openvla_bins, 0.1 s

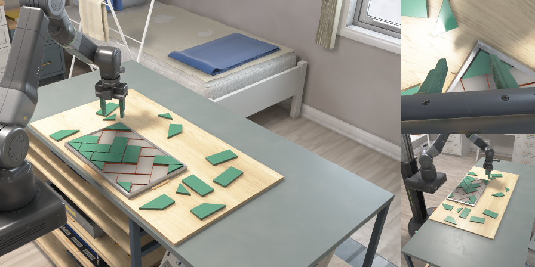R -330 -78 1830, -3 86 52, 98 14 -18, 61. Base. Camera 970, 3 -85 -52

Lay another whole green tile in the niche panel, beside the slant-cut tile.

122 117 147 128 135 131 142 128 128 128
